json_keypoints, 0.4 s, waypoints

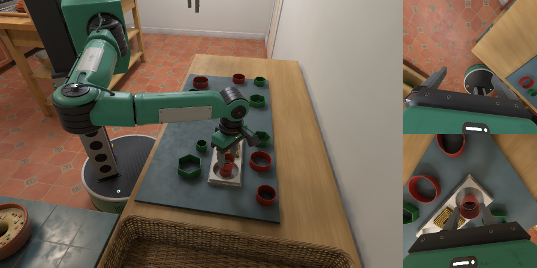R 320 -714 886, -1 -1 -100, -93 -37 1, 49. L 602 292 1080, 0 0 -100, 0 -100 0, 110. Base. Camera 42 -1161 1448, 29 69 -66, 92 -39 0
{"right": {"points": [321.0, -712.8, 1006.4, 351.6, -700.9, 885.9, 287.7, -726.6, 886.9]}, "left": {"points": [602.3, 292.1, 1200.3, 602.0, 227.1, 1080.3, 602.0, 357.1, 1080.3]}, "base": [0.0, 0.0, 0.000]}

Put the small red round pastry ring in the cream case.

{"right": {"points": [319.8, -714.1, 999.3, 348.2, -702.6, 879.0, 290.0, -726.6, 879.5]}, "left": {"points": [602.1, 292.9, 1200.2, 601.9, 227.8, 1080.3, 601.9, 357.8, 1080.1]}}
